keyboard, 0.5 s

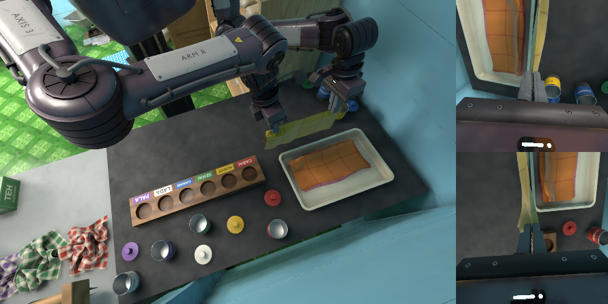R 94 524 316, 27 96 -11, 32 -19 -93, 2. L 277 523 376, 13 98 -16, -31 19 93, 2. Base. Camera 693, -7 91 42, 100 8 0

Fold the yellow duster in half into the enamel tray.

R> d35 r2 s49 k6 l3 x2 L> d36 r2 s48 k7 e1 j2 x2
